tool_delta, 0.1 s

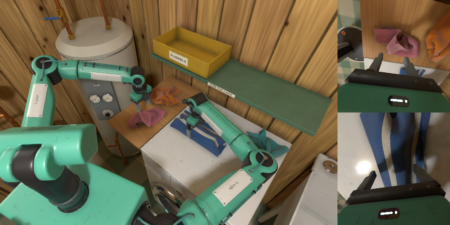R 120 855 634, 0 100 0, 65 0 76, 108. L -158 760 718, 1 100 1, 65 -1 76, 61. Base. Camera 899, -2 75 66, 100 3 0

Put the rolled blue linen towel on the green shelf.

R500500513500500501500 L500500500 B500500500
